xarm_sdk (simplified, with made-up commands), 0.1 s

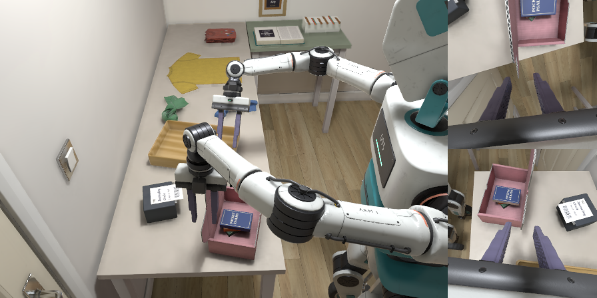R 579 -207 214, 0 62 -79, 100 0 0, 44. L 572 135 236, -1 15 -99, -100 -8 0, 44. Base. Camera 380 675 988, 17 -73 -66, -98 -20 -3
right.set_servo_cartesian([578.6, -207.4, 214.4, 179.7, -38.2, 90.2])
right.set_gripper_position(293)
left.set_servo_cartesian([572.3, 135.4, 236.0, 179.9, 8.5, -85.6])
left.set_gripper_position(294)
base.move(0.0, 0.0, 0.0)

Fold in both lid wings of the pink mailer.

right.set_servo_cartesian([579.6, -207.4, 215.3, 179.6, -38.0, 90.1])
left.set_servo_cartesian([579.0, 135.2, 236.5, 179.9, 10.0, -89.7])
base.move(0.1, 0.0, 0.0)
